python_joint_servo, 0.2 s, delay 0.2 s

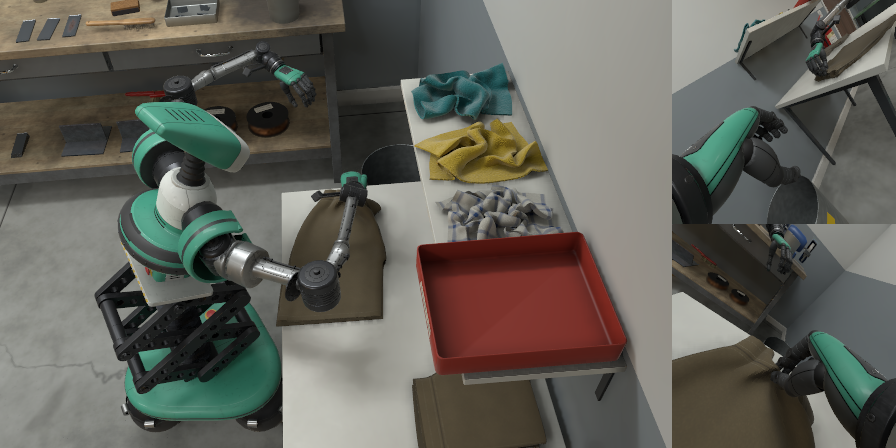R joints 125 62 -104 115 109 -34 -19, 561 -86 815, 14 24 -96, 45 85 27, 0, tips 22 38 124, 23 54 127, 7 48 125, -13 47 121, -27 49 109. L joints 110 67 -86 62 154 -79 -84, 623 357 853, 15 -47 -87, -26 83 -50, 57, tips 15 -11 124, 21 -83 125, 4 -83 125, -13 -84 122, -27 -85 109. Torso joints 79. Base. Camera -76 -1329 2241, 29 61 -74, 87 -48 -6
right.servo_j([2.176, 1.087, -1.810, 2.000, 1.910, -0.591, -0.340])
right.gripper.move(0.000)
right.move_thumb(0.022, 0.038, 0.124)
right.move_index(0.023, 0.054, 0.127)
right.move_middle(0.007, 0.048, 0.125)
right.move_ring(-0.013, 0.047, 0.121)
right.move_little(-0.027, 0.049, 0.109)
left.servo_j([1.912, 1.171, -1.502, 1.077, 2.694, -1.383, -1.465])
left.gripper.move(0.057)
left.move_thumb(0.015, -0.011, 0.124)
left.move_index(0.021, -0.083, 0.125)
left.move_middle(0.004, -0.083, 0.125)
left.move_ring(-0.013, -0.084, 0.122)
left.move_little(-0.027, -0.085, 0.109)
torso.move(0.079)
base.move(0.000, 0.000, 0.000)

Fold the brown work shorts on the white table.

right.servo_j([2.201, 1.105, -1.844, 2.015, 1.916, -0.581, -0.342])
right.move_thumb(0.019, 0.070, 0.108)
right.move_index(0.019, 0.031, 0.117)
right.move_middle(0.005, 0.039, 0.120)
right.move_little(-0.027, 0.050, 0.109)
left.servo_j([1.907, 1.170, -1.504, 1.077, 2.694, -1.380, -1.468])
left.move_middle(0.004, -0.084, 0.125)
torso.move(0.081)
base.move(0.003, 0.002, 0.007)
